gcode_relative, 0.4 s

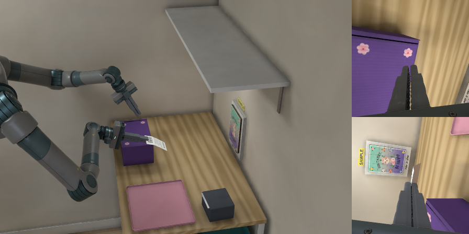R 679 -166 1037, 90 -32 -30, -28 10 -95, 0. L 751 62 1050, 43 -16 -89, 90 2 43, 4. Base. Camera -89 -1737 2200, 44 74 -51, 86 -51 0

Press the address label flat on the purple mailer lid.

T1 G91 G1 X-7.8 Y93.7 Z2.4 A-0.1 B-1.1 C-0.1 S0.3
T2 G91 G1 X0.0 Y0.5 Z0.0 A0.0 B0.0 C0.0 S6.8
